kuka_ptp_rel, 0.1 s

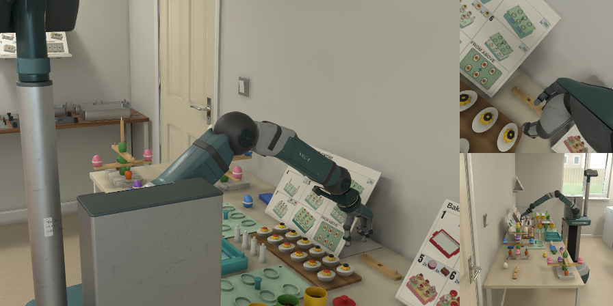R joints 88 44 79 20 4, 104 -695 113, 4 -1 -100, -1 -100 1, 27, tips 15 18 124, 15 76 125, 6 43 75. Torso joints 576. Base. Camera -889 303 745, 83 -48 -27, -49 -87 3

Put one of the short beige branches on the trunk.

PTP_REL {A1 0.20, A2 3.53, A3 -5.33, A4 1.79, A5 -0.15}
GRIP(27.1)
